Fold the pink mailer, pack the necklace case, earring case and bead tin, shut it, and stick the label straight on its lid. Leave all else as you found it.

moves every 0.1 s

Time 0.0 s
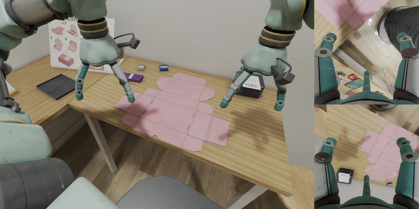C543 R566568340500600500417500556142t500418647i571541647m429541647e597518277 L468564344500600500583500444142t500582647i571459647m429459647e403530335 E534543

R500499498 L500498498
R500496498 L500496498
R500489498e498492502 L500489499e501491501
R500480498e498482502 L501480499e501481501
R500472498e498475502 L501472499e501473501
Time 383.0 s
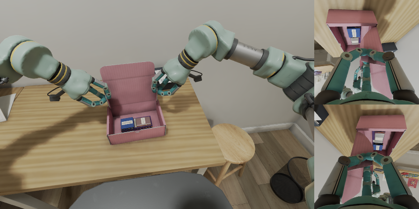C546 R504591363447584510466490407002t500492645i506501645m490507648e597556327 L455591353545584531430510571002t500507645i506498645m489493648e377548287 E492546

R501518479501500504500t500513493 L507518481502499498500
R502520480506498504500m522486485 L506520481507502500500
R503521481510497503500 L505521481510503501500
R503524483512496503500 L504523483513504502500
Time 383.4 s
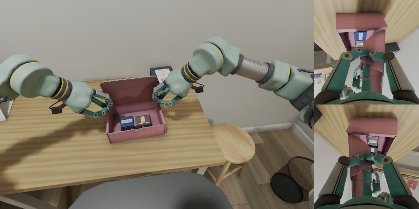C546 R505597357444581514466493406002t500493645i506501645m490508648e602562324 L456597347545582536430507571002t500507645i506498645m489492648e374552284 E492546

R504525485514495503500 L503524485514505503500
R504525486515495502500 L503525486515505504500
R504524487515495502500 L503523487514505504500
R502517491510496501500 L502516490510504503500
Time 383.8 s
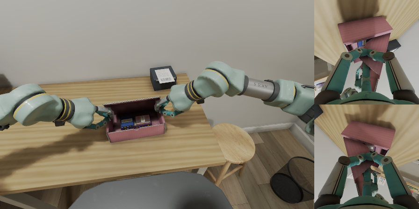C546 R506605352440576527471511405002t500493645i506501645m490509648e608568318 L457606342543576549434490574002t500507645i506498645m489492648e371558279 E492546

hold
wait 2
Rt500512493m521485485
Rt500506496i489497493m515489490
Rt500495500i502504499m502496496
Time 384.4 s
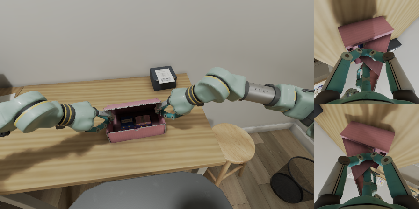C546 R506607351440575528472513405002t500492645i506501645m490509648e609570317 L457607341543575551434487574002t500507645i505498645m489492648e370560277 E492546

Rt500488501i511509501m493501498
Rt500488502i511509502m492502499
R500499499t500491502i511509503m492503500
Rt500497501i507507502m496502501 L501500499
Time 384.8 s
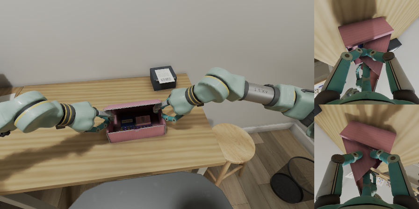C546 R506607351440575527472512405025t500480647i518509647m482510647e609570317 L457607341543575550435487575002t500507645i506498645m489492648e370560277 E492546

Rm499501500
hold
Ri499499500
Ri498498500
Ri497498499
hold
Rt500500499
R500498498t500496499i502501499m497502500
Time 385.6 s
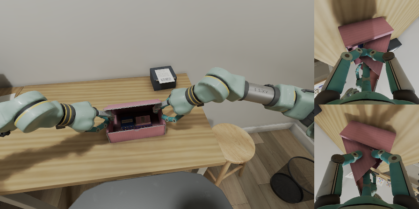C546 R506607351440575527472512405026t500479647i519511647m482510647e609570317 L457607341543575550435487575002t500507645i506498645m489492648e370560277 E492546

R503494494t500486499i511506499m489506500
R506489488t500479500i520511499m483510500
R509485485t500476500i523513500m474515499
R511484485t500476500i522513500m468518497
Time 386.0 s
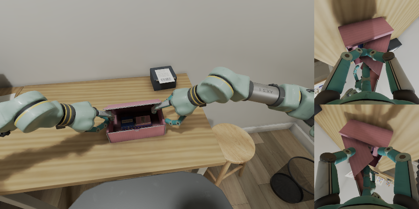C546 R507605349440575527472513405058t500462646i533519646m470518647e611569316 L457607341543575550435487575002t500507645i506498645m489492648e371560277 E492546

R518484488t500475500i522513500m464520494
R525484491t500474500i522513500m462521491
R528483494500499499500t500475500i521512500m468518491
R526480496499497496500t500486500m491505501e517479489
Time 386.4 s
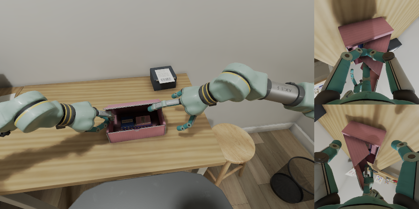C546 R515599345440575527472513405142t500424647i564537647m420546639e618565311 L457607341543575550435487575002t500507645i506499645m489492648e371560277 E492546

R517473499497495492500t500494500m507496507e502471503
R507466502495493488500t500498500i502501500m512493508
R498460503494491485500t500499500m509495505
R493457503494489483500m505496503
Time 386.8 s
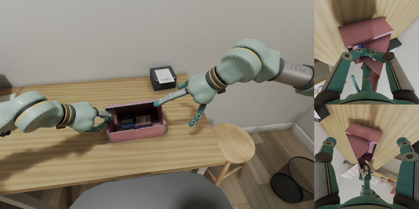C546 R519590345448583520481511402142t500417647i571541647m429542646e616554314 L457607341543575550435487575002t500507645i505499645m489493648e370560278 E492546

R491456503494489482500m503497501
R489458503493489482500m501498500
R487463503493489483500m499500499
R483468503493489484500m498501499
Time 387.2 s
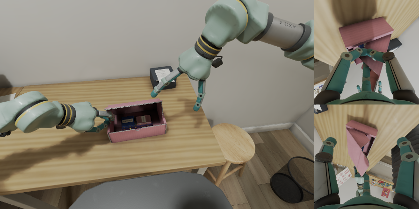C546 R516576346465593507496506400142t500418647i571541647m431540647e602538323 L457607341543575550435487575002t500507645i506499645m489492648e371560278 E492546

R479476504493490485500
R474483505493491486500m499501500
R469492505492492487500
R466498506492492488500
